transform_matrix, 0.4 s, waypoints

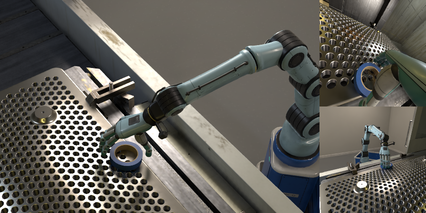R 902 425 1017, 9 9 -99, 98 17 10, 114, tips 18 -18 143, 25 131 144, 5 133 144, -15 131 142, -33 125 121. Camera 648 1501 2446, 9 -67 -74, -99 -15 2
matrix: -0.176 0.980 0.088 0.902 0.981 0.168 0.092 0.425 0.075 0.103 -0.992 1.017; gripper: 0.114; thumb: 0.018 -0.018 0.143; index: 0.025 0.131 0.144; middle: 0.005 0.133 0.144; ring: -0.015 0.131 0.142; little: -0.033 0.125 0.121

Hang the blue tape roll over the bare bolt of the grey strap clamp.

matrix: -0.176 0.980 0.089 0.902 0.981 0.168 0.092 0.426 0.075 0.103 -0.992 1.008; thumb: 0.018 -0.015 0.145; index: 0.025 0.127 0.147; middle: 0.005 0.130 0.147; ring: -0.015 0.128 0.144; little: -0.033 0.126 0.121
